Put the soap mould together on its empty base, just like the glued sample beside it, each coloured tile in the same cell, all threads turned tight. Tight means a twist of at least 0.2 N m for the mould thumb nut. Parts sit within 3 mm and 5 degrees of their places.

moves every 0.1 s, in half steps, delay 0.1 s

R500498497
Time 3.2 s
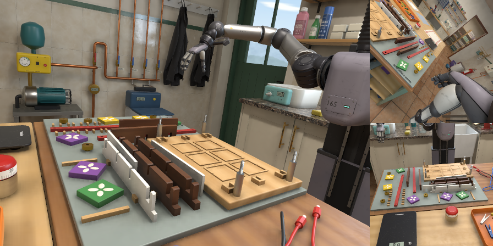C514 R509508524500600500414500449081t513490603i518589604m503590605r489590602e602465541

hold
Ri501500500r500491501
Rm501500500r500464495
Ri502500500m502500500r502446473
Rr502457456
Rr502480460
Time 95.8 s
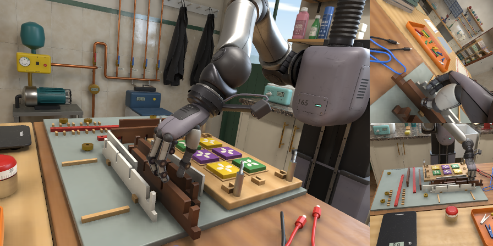C514 R499543345499600500416500446022t510524605i518559605m502556606r491534555e535462422

Ri501497500
Rt501500500i501497500
Rm501500500
hold
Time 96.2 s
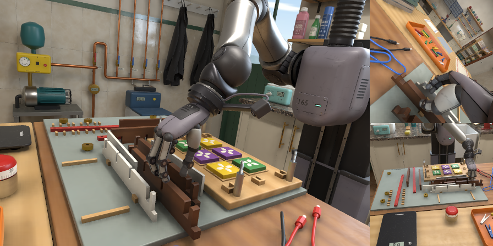C514 R499543345499600500416500446024t512521605i520557605m505557605r491534555e535462422

hold
R503488500t500505499i500498500m500498500
R497478500t501514496i499494498m500494498r500500499
R474474501t500505499i500498500m500498500r500499500
R449480500500502500500t501512497i499494499m500494498r500500499
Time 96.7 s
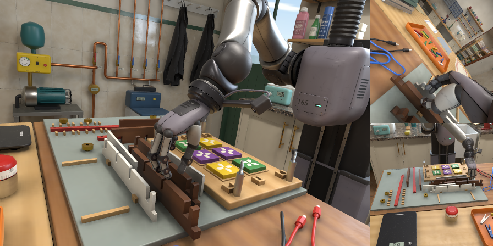C514 R499541345499600500416500445012t513529603i519553604m505554604r491534555e535461422

R438500499t500498501i500501501m500499500r500500501
R443520500t500494502m500501501
R465532499i501503501
R484530501
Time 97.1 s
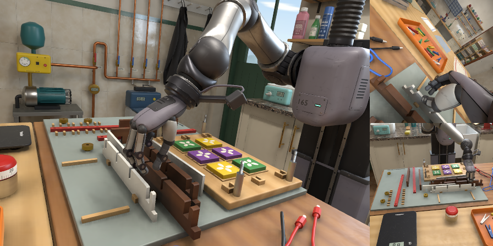C514 R489542345500600500416500446013t513528604i519553605m505553605r491534555e530467423

R497518500
Rt500499500
R503500500
hold
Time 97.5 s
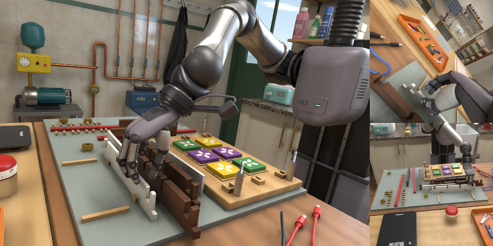C514 R487545345500600500416500446017t513525605i520554606m505554605r491534556e529470422

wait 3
R503508500
R504520502501498499500
R504528502
R503526500
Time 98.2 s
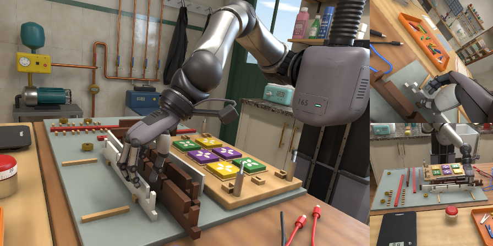C514 R488548345500600501416500446017t513525605i520554606m505554605r491534556e529471422

R503518500
hold
hold
hold
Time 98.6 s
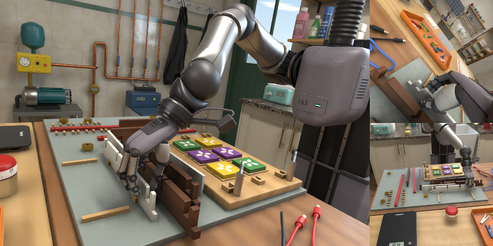C514 R488551345500600501416501445017t513525605i520554606m505554605r491534556e529473421

Rt500507500i498495500m498494500
Rt500508500i498492500m498492500
Ri498492500
hold
Rt500503499m500497499
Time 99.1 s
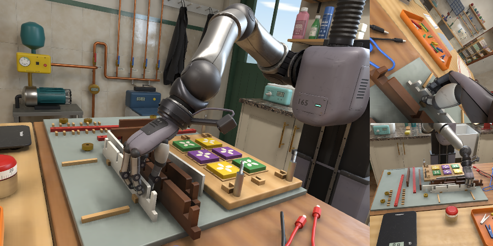C514 R488551345500600501416501445004t513531605i518547606m503547606r491534556e529473421

Rt500505499i500497499m500496499
Rt500508498i499496498m500495498
Rt500509497m500494497
Rt500511497
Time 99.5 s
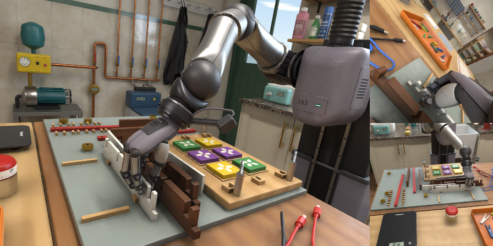C514 R488551345500600501416501445003t512531605i517546606m503546606r491534556e529473421

Rt501512496i500496498
hold
hold
R504498496
R508498491
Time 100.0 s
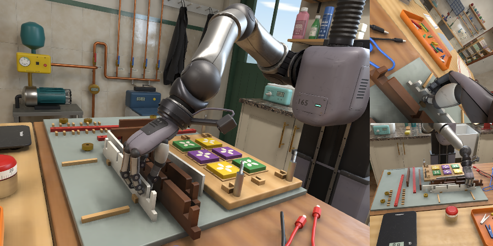C514 R488551345500600501416501445002t512532605i517547605m503546606r491534556e529473421

R514498480
R520498471
R524498467
R524498467
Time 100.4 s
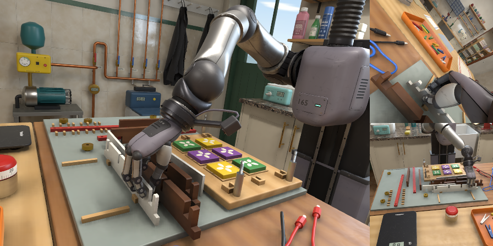C514 R490551342500600501416501445002t512532605i517547605m503546606r491534556e530474419

R519496473
R514498482
R506498492
hold
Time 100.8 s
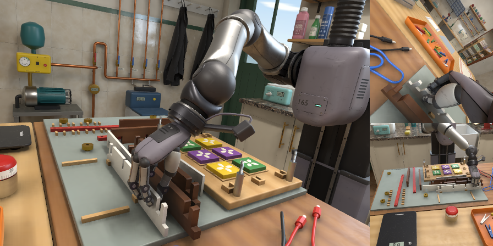C514 R493551337500600501416501445002t512532605i517547605m503546606r491534556e532477416

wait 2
Rt500501500i500499500m501500500
R503494500t499500500i500499500m500499500
R503482500t500499500i500501500m500501500
R503468500t500498500i500503500m499502500e505480503
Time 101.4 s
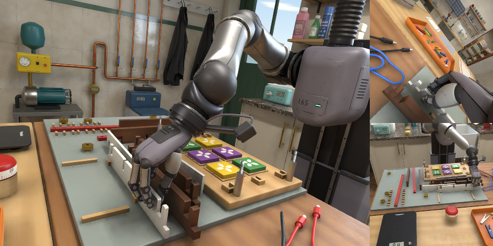C514 R493551336500600501416501445004t512531605i517547606m503547606r491534556e532477416

R503460500t500497500i499504500m499504500
R503460500t500493500i500506500m500506500
R501472501t501495500i501504500m502505500
R501486501t501497499i502503500m502503499
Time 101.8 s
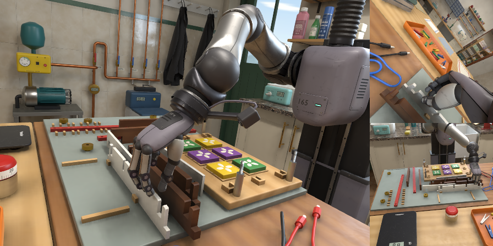C514 R493545336500600501416501445011t512528605i517551605m502551606r491534556e533473417

Ri502501500m502501499
hold
Ri501500500
Rm501500500
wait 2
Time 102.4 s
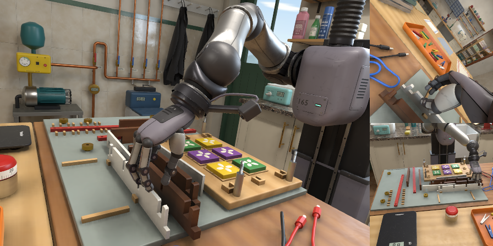C514 R493543336500600501416501445017t513525604i520554605m505554605r491534556e533472417

R503484500
R503466503499504501500
R499442514499518501500
R497430530500536500500
R493440549500558500500
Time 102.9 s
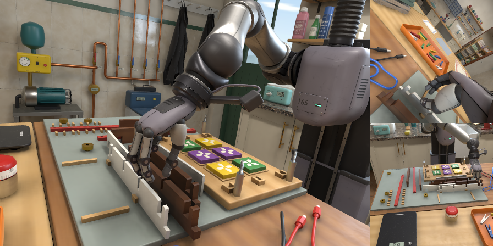C514 R493538337500600500414500448017t513525604i520554605m505554605r491534556e534470418

R492462563500574500500
R490482570500584500500e529474490
R490492570500588500500
R490496570501588501500
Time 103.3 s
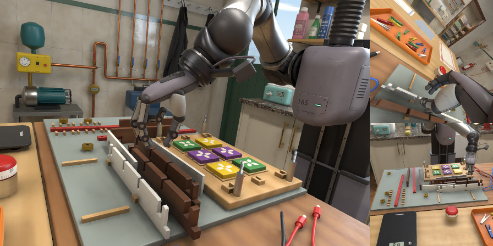C514 R491530347500600500401500487017t513525604i520554605m505554605r491534556e538462419

R489498572501588501500
R489498572503588500500
R490500573503590500500
R490500573501588499500
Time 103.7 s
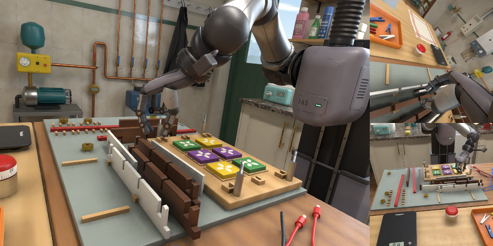C514 R489530360500600500409500541017t513525604i520554605m505554605r491534556e539463417

R490500573500588500500
R489500569500584500500
R491500565501578501500
R493500549503560500500
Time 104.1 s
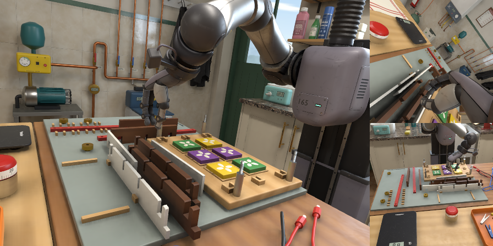C514 R486530373500600500444500583017t513525604i520554605m505554605r491534556e536467417

R498498534503542500500e493514501
R500498518500522500500
hold
R501498501500502500500
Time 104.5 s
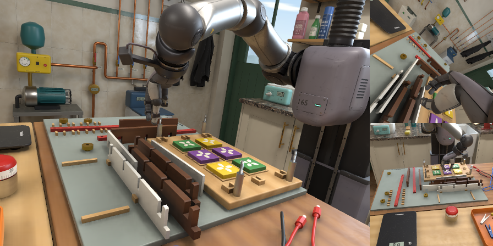C514 R485530380500600500471500596017t513525604i520554605m505554605r491534556e534469418

hold
hold
hold
R503498500
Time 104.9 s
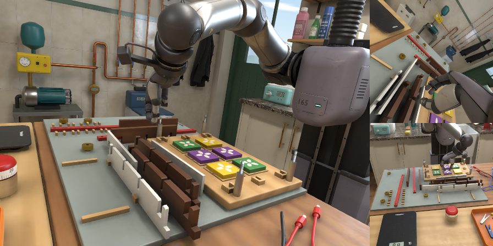C514 R485530380500600501472500596017t513525604i520554605m505554605r491534556e534470417

B500507500
B500519500
B500532500
B501543501
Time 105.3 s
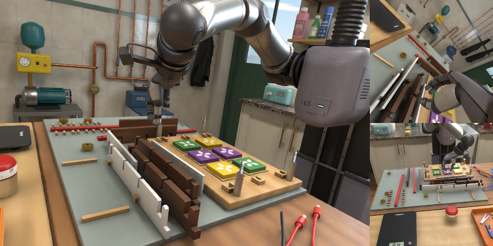C514 R487530377500600500472500596017t513525604i520554605m505554605r491534556e536470415

B501553501
B501559501
B500562500
B500563500
